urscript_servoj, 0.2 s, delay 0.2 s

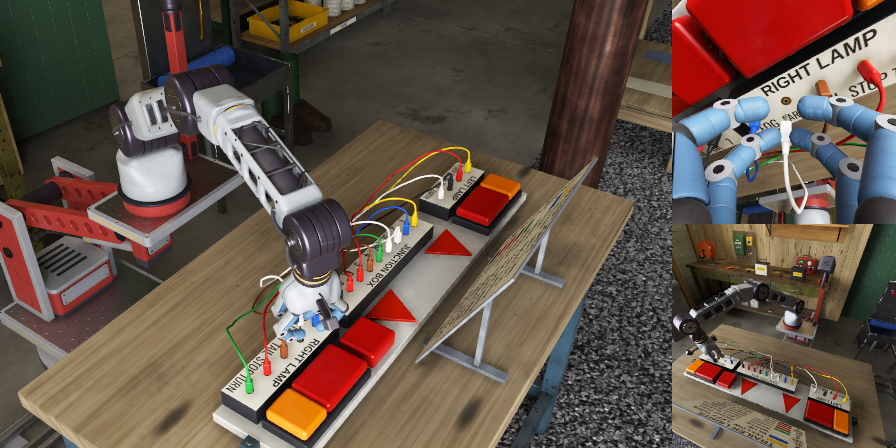R joints 23 54 49 3 91 96, 933 -251 964, -21 15 -97, -50 -87 -3, 20, tips 18 -18 131, 18 18 131, -18 12 144, -18 -10 144. Torso joints 353. Base. Camera 1446 -932 1807, -45 67 -60, 83 56 1
servoj([0.3987, 0.9391, 0.8558, 0.0557, 1.5957, 1.6840])
rq_move(215)
set_thumb([0.018, -0.018, 0.131])
set_index([0.018, 0.018, 0.131])
set_middle([-0.018, 0.012, 0.144])
set_ring([-0.018, -0.010, 0.144])
set_torso([0.353])
set_base([0.000, 0.000, 0.0000])

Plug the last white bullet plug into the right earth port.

servoj([0.3976, 0.9566, 0.8427, 0.0525, 1.6083, 1.6869])
rq_move(216)
set_middle([-0.018, -0.007, 0.134])
set_ring([-0.018, 0.008, 0.134])
